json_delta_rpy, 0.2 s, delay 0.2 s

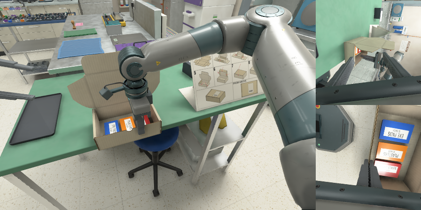R 502 -80 54, -1 -1 -100, 100 3 -1, 2. L 667 239 215, -9 -94 -34, 24 -35 90, 87. Base. Camera 135 -25 488, 72 -23 -65, -31 -95 0

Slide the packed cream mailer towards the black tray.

{"right": {"position": {"x": 17.3, "y": 15.5, "z": -0.2}, "grip": 0.00}, "left": {"position": {"x": 12.9, "y": 4.1, "z": 4.3}, "rotation": {"roll": -1.8, "pitch": 7.2, "yaw": 6.0}}}
